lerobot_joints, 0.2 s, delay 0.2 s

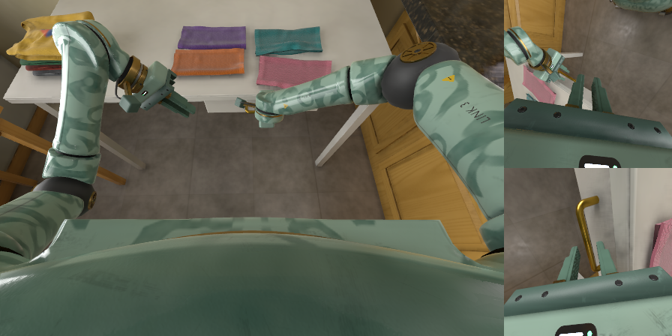R joints 86 7 -124 75 -157 59 -4, 590 -45 721, 57 1 -82, 82 2 57, 30. L joints 35 27 -13 108 118 -133 -92, 463 169 887, 0 -58 -82, -2 82 -58, 15. Torso joints 283. Base. Head 0 69. Camera 145 0 1291, 36 0 -93, 0 -100 0
{"right_j1.pos": 85.8, "right_j2.pos": 7.0, "right_j3.pos": -124.1, "right_j4.pos": 74.7, "right_j5.pos": -156.6, "right_j6.pos": 59.0, "right_j7.pos": -4.3, "right_grip.pos": 27, "left_j1.pos": 34.6, "left_j2.pos": 26.6, "left_j3.pos": -13.4, "left_j4.pos": 108.2, "left_j5.pos": 118.4, "left_j6.pos": -132.9, "left_j7.pos": -91.7, "left_grip.pos": 13, "t1.pos": 282.7, "forward.pos": 0.0, "left.pos": 0.0, "turn_left.pos": 0.0, "pan.pos": 0.1, "tilt.pos": 68.8}

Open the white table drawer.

{"right_j1.pos": 84.3, "right_j2.pos": 6.0, "right_j3.pos": -123.9, "right_j4.pos": 71.1, "right_j5.pos": -155.9, "right_j6.pos": 57.2, "right_j7.pos": -5.1, "right_grip.pos": 27, "left_j1.pos": 34.6, "left_j2.pos": 26.6, "left_j3.pos": -13.4, "left_j4.pos": 108.2, "left_j5.pos": 118.4, "left_j6.pos": -132.9, "left_j7.pos": -91.7, "left_grip.pos": 13, "t1.pos": 282.7, "forward.pos": 0.2, "left.pos": 0.0, "turn_left.pos": 0.0, "pan.pos": 0.1, "tilt.pos": 68.8}
